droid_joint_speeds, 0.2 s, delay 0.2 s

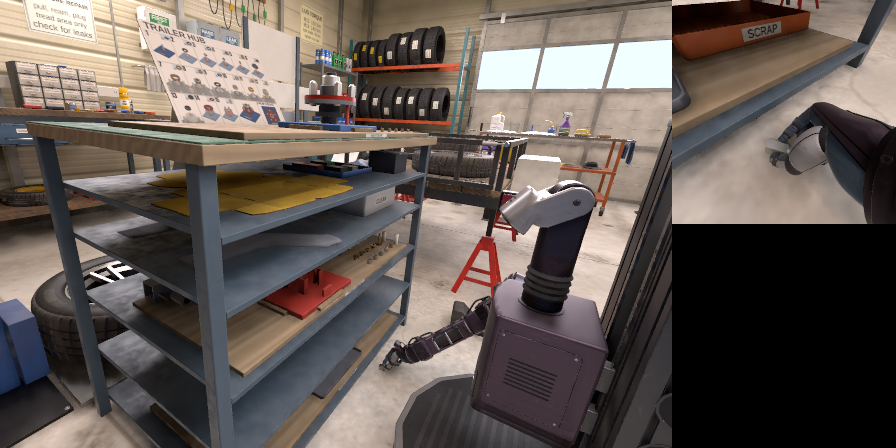R joints 14 55 -59 80 -8 -31 151, 443 -344 14, 44 41 -80, 49 -86 -17, 7, tips 13 26 104, 13 54 105, 6 37 56, -8 34 51, -18 34 46. Torso joints 27. Base. Camera 98 605 891, 51 -81 -30, -84 -55 5

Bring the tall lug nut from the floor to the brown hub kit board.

[-0.15, 0.19, 0.07, 0.35, -0.03, -0.15, 0.07, 1.00, 0.000, 0.005, -0.001, 0.001, -0.007, -0.001, 0.000, 0.003, -0.005, 0.000, 0.005, -0.006, -0.001, 0.006, -0.005, 0.000, 0.000, 0.000, 0.00]
